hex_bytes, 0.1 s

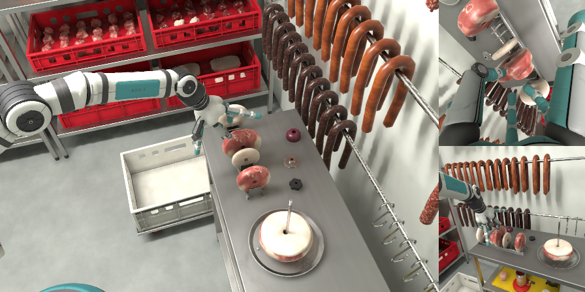R -39 985 896, 45 89 11, -23 0 97, 44, tips 0 -30 146, 113 -37 129, 18 24 146, -18 24 146, -113 -37 129. Base. Camera 1163, -5 77 64, 100 6 0

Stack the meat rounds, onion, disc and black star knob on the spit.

7FC80487E800800800B678007EC8028008008008008008007F480C807800800800800800800
